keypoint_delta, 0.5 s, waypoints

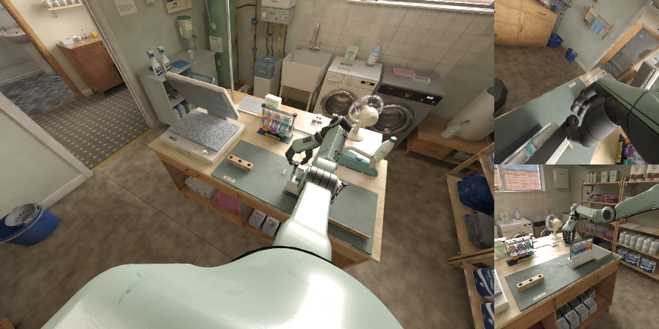R 259 687 578, 0 100 0, -98 0 17, 33, tips 20 30 148, 31 82 150, 8 82 150, -13 48 80. Base. Camera 944, 0 78 63, 100 0 0

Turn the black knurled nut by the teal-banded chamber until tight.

R500503501488499493512500504t500502500i500491500m500492500r500500500 B500500500
